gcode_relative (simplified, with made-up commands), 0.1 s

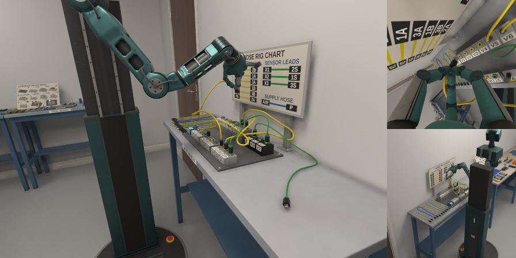R 63 549 1139, -53 33 -78, 17 -86 -48, 3, tips 0 -11 153, 6 3 152, -10 6 153. Base. Camera 870 56 1230, -90 31 -30, 34 94 -6

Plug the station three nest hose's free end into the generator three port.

G91 G1 X-1.3 Y0.2 Z-7.3 A-1.4 B1.1 C-0.3 S0.0
